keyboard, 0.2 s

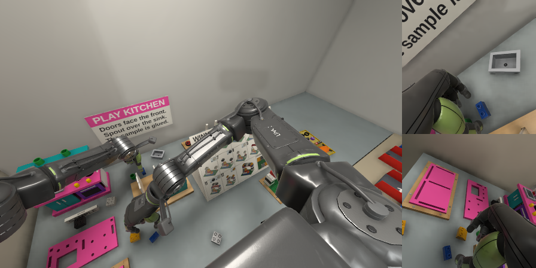R -169 532 127, 4 99 -13, -97 1 -23, 27, tips 15 18 124, 15 75 126, 6 44 74, -10 40 66, -21 39 59. L -288 600 399, 8 99 -15, 50 -17 -85, 27, tips 15 -18 124, 15 -76 125, 6 -44 74, -10 -40 66, -22 -39 59. Base. Camera 1439, 0 70 71, 100 0 0

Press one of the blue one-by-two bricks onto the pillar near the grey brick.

R> a1 f8 i1 q8 x1
